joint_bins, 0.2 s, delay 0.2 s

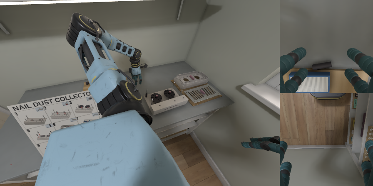R joints 108 22 -87 99 108 -97 -12, 410 -21 275, 0 0 -100, 0 100 0, 112, tips 19 -66 131, 19 66 131, -19 66 131, -19 -66 131. L joints 38 122 -77 98 116 -53 63, 224 629 79, 4 0 -100, 3 -100 0, 60, tips 18 38 131, 19 -38 131, -19 -38 132, -19 38 131. Torso joints 700. Base. Head 72 49. Camera 76 77 577, 20 63 -75, 95 -30 0

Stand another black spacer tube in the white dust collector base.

128 128 128 128 128 128 128 255 128 128 128 128 128 128 128 128 128 128 128 128 128 128 127 128 128 129 128 137 128 128 128 128 128 128 128 128 128 128 128 128 128 128 128 128 128 128
